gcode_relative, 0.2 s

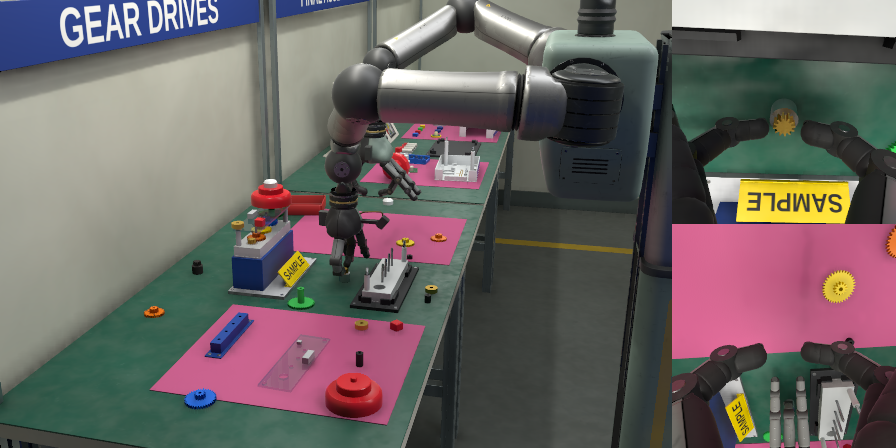R 516 -250 121, 0 -1 -100, -100 0 0, 26, tips 0 -23 129, 23 103 129, 0 21 130, -23 103 129. L 523 -12 21, 0 0 -100, 3 100 0, 24, tips 0 22 128, 23 -97 134, 0 -19 130, -23 -97 134. Base. Camera 115 1469 642, 26 -91 -32, -96 -27 -1

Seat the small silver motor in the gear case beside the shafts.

T1 G91 G1 X0.0 Y0.0 Z0.0 A0.0 B0.0 C0.0 S25.2
T2 G91 G1 X-0.1 Y-0.1 Z-1.7 A0.0 B0.0 C0.0 S25.8
T2 M100 (index) 0.0 1.0 0.8
T2 M100 (ring) 0.0 -2.0 -1.1
